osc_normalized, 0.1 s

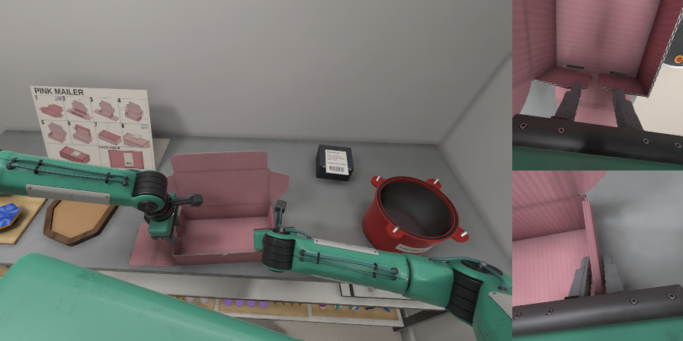R 478 71 837, 60 17 -79, 31 -95 3, 17. L 378 337 876, 4 1 -100, -96 -29 -4, 44. Base. Head 16 49. Camera 129 23 1522, 63 18 -76, 27 -96 0

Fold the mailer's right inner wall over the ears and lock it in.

[0.000, 0.000, 0.000, 0.000, 0.000, 0.000, 0.69, -0.003, -0.002, 0.002, -0.011, 0.027, 0.000, 0.18, 0.000, 0.000, 0.000, 0.000, 0.000]
